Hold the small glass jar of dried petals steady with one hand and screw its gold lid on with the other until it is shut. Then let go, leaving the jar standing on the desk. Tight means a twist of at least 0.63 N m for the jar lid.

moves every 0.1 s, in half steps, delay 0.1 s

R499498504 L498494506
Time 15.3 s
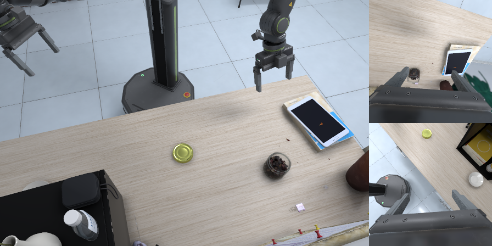C557 R388643398538591482467495406110e380622474 L577665400524593474590488541110e573551452

L499494504500498500500
L501492498496494502500
L502490489491486506500
L503488481486474510500
L506486473481464514500
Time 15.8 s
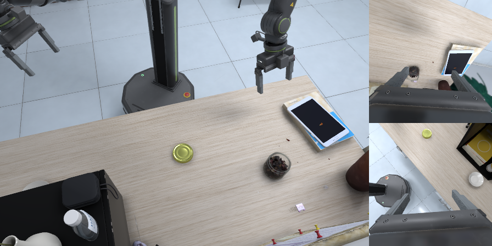C557 R388642398538591482467495406110e380623474 L577665398523593472587493549110e574552453

L509484465476454518500
L509482458472446524500
L511480452468438529500
L510480449468432534500
L510482446466428540500
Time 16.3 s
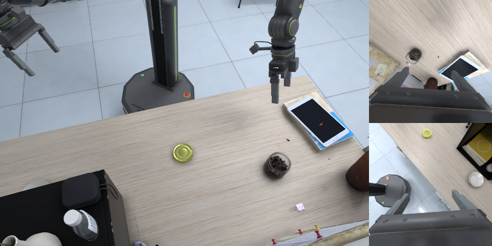C557 R388642398538591482467495406110e380623474 L580661385520589460550526583110e576556456

L510482446465424544500
L510484446465422549500
L509486448464422553500
L506488448468424555500
L504490452469426556500
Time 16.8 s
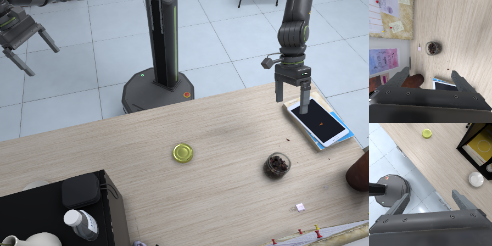C557 R388642398538591482467495406110e380623474 L583658368515581444458557571110e578572460

L500494457471428558500
L498496460474434557500
L494498462478440555500
L494500467480446551500
L492500473483454547500
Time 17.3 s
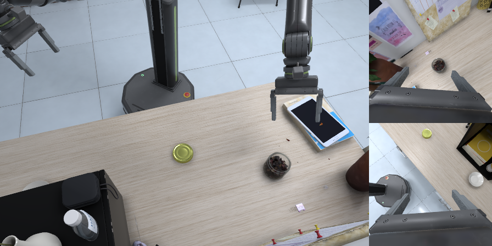C557 R388642398538591482467495406110e380623474 L583658357512575435408532521110e577583459

L491500477486462539500
L492500483489470531500
L493500488493478524500
L494498494494486516500
L497498501497492508500
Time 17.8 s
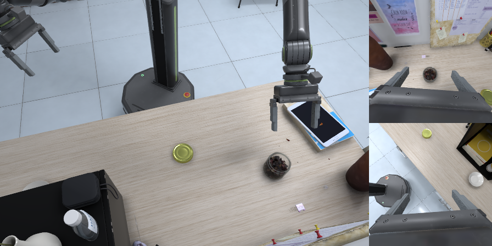C557 R387643398538591482467495406110e380623474 L581659350509571430401501488110e574591457

hold
hold
hold
hold
L497494508
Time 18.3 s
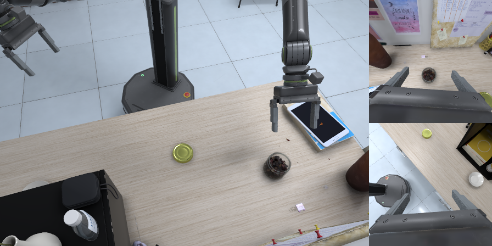C557 R388643398538591482467495406110e380623474 L581659350509571430401500487110e574591457

hold
hold
L497496505
hold
hold
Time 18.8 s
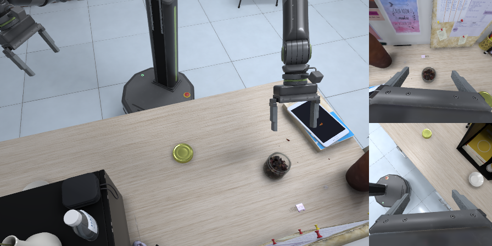C557 R388642398538591482467495406110e380623474 L581658351509571430401500487110e574591457

R499502502 L499500504
R499512502e499508497 L499510504e497522498
R499524504e499524497 L498522503e497534498
R499538504e499536497 L498536503e495546497
R499546502e501540498 L498544503e495556497
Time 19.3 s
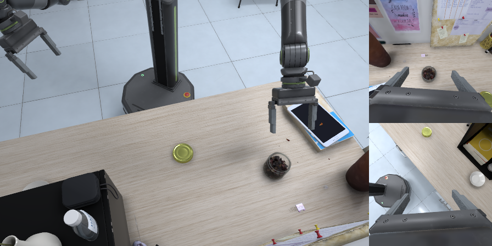C557 R387648398538591482467495406110e380628474 L581664351509571430401500487110e574596457

R501550503e501542498 L498548503e494560498
R499546504e501540498 L499544504e495556497
R499540504e499538497 L499538504e495550497
R498536503e499536497 L499536504e497548498
R499536504e499536497 L498534503e498546496
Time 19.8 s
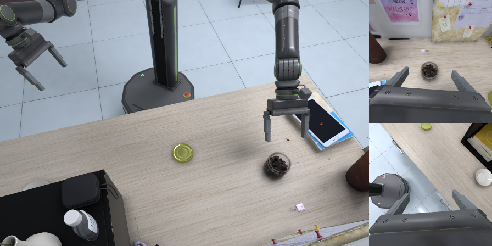C557 R387661398538591482467495406110e380640474 L581677351509571430401500487110e573609457

R501536503e501536496 L498534503e498546496
R501540503e499538497 L498538503e497550498
R499540502e499538497 L499538504e497548498
R498540503e499538497 L499536504e497548498
R498534503e499536497 L498534503e498544496
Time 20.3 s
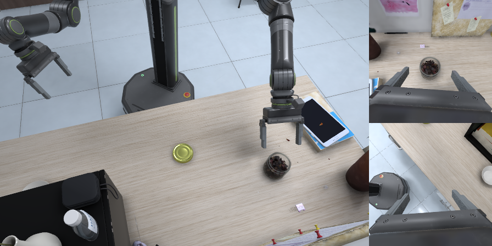C557 R387672398538591482467495406110e380651474 L581688351509571430401500487110e574620457

R499526504e499534494 L498526503e499536497
R501514503e499520494 L498512503
hold
hold
L499498504
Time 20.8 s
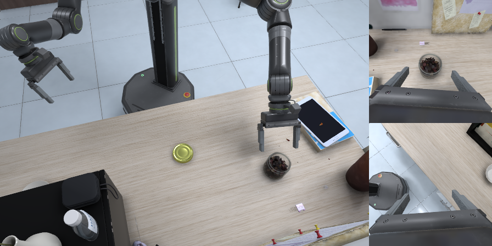C557 R388676398538591482467495406110e379656474 L581692351509571430401500487110e574624457

hold
hold
L500510493
L502524482
L504544469
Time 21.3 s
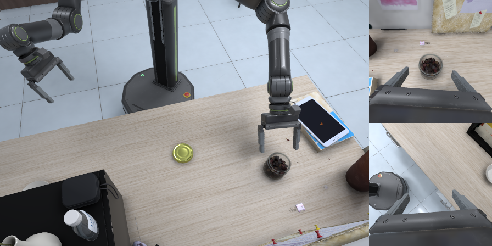C557 R388676398538591482467495406110e380656474 L581695349509571430401500487110e572629456

L505554457
L503548463
L500530476498500499500
L502516487
L501510491
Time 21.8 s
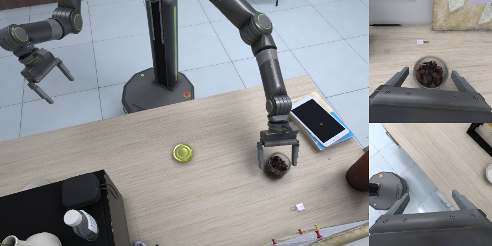C557 R387676398538591482467495406110e380656474 L582706339509571430401500488110e560643446

hold
hold
hold
L499496504500500500460
L499496504500500500460
L499496502500500500460
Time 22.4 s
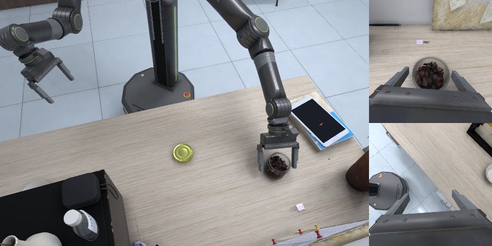C557 R388676398538591482467495406110e380656474 L583707339509571430401500488110e559643444

L498498503500500500460
L498498503499500502460
L498496503500500500460
L498498503500500500490
L498496503498500499490
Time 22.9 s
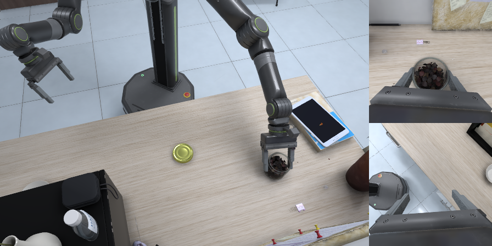C557 R387676398538591482467495406110e380656474 L583707338508571430401500488079e558643444

L498496503500500500490
hold
hold
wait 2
R499502502495506497500 L498484503
R497508501490512493500 L495470504
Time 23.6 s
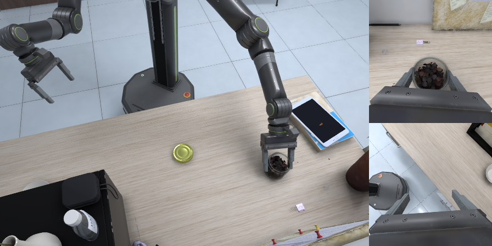C557 R388676398538591481467494406110e380657474 L583707338508571430401500488079e559643444

R497514498485518490500 L478452507498502499500
R496518495481524485500 L456444511498506499500
R497518498481526482500 L426462517500512500500
R495520497481526482500 L403484519502514501500
R496520495480526479500 L391496518500516500500
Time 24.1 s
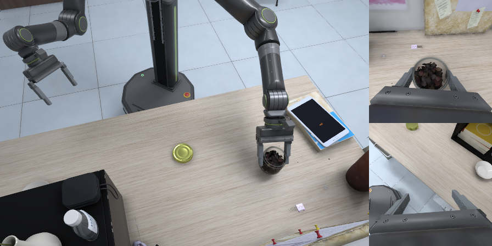C557 R387681396543581460447486416110e381667484 L571698341505571430400500494079e566638450

R497520493480524479500 L390498517500516500500
R496518495480522477500 L390498520499516502500
R497516498480522477500 L392496521499516502500
R497516498481522475500 L392496521500516500500
R497516498482520473500 L393496519500516500500
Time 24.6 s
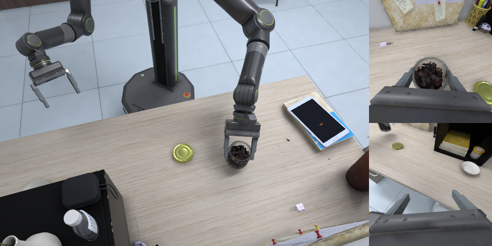C557 R386687394546562436427486433110e384676496 L541698345494571430400500508079e563645453

R495518497482518473500 L391496518500518500500
R495518497482516473500 L391496518500518500500
R496514499484514477500 L393498519500516500500
R497510501486510481500 L393496519499516502500
R499506502490506483500 L391496518499516502500
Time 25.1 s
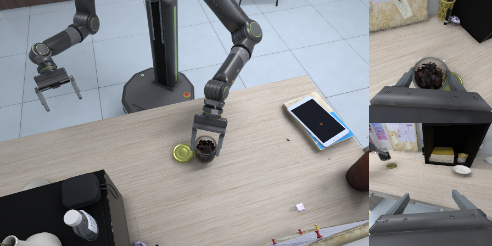C557 R385691393547539421415495447110e385681505 L511698349483571431403500524079e553658452

R499506502492506487500 L391496518500516500500
R499504502496504492500 L393496519500516500500
L393496519500516500500
R499496502 L393496519500516500500
L393498519500516500500
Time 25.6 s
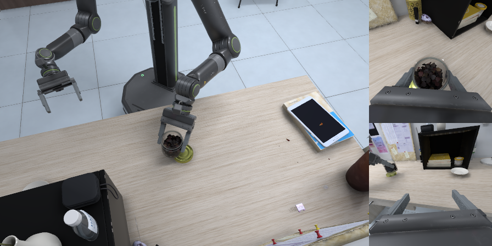C557 R385693393547531418413500450110e385681506 L484698354474571434407500537079e537669451

L393498519499516502500
L393496519501516503500
L393496519500516500500
L394496521500516500500
L394496521500516500500
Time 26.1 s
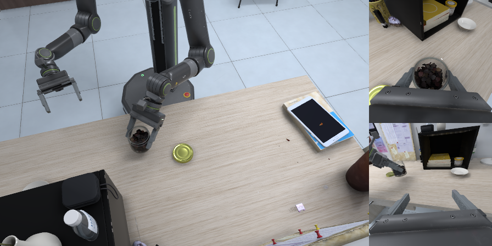C557 R385693393547531418413500450110e385681506 L455698358464571439414500551079e513679451

L396496519500516500500
L393496519500514500500
L393496519500514500500
L393496519499516502500
L394498521499516502500
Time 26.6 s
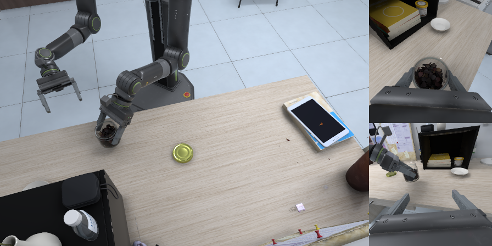C557 R385693393547531418413500450110e385681506 L422698363455571446423500564079e483681452

L399500521500516500500
L406504518500514500500
L431522514499510502500
L460538509499506502500
L484536506
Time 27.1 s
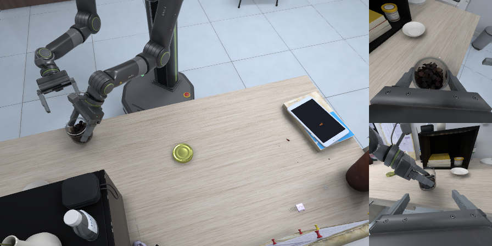C557 R385693393547531418413500450110e385681506 L399700367449571451431500572079e469678452

L496524502
L501516503
L501508503
L501502503
hold
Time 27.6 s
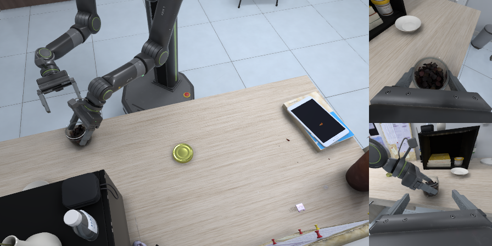C557 R385692393547531418413500450110e385681506 L396707367448570452432500573079e467678453

hold
hold
R501498503
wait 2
R501498503 L502500501500500500519
hold
R501498503
hold
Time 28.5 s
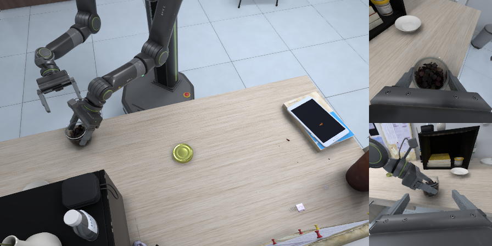C557 R385692393547531418413500450110e385681506 L396707367448571452432500573079e467678453

hold
hold
hold
hold
L503490507500500500512
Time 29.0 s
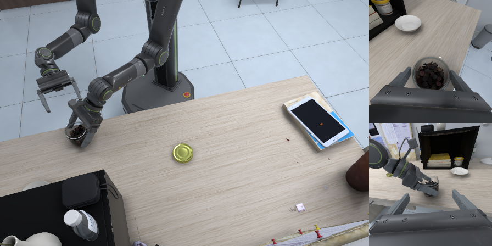C557 R385692393547531418413500450110e385681506 L396708367448570452432500573098e468678453

L511478512
L520460521
L531440528
L547436527506498499500
L568450517511492498500
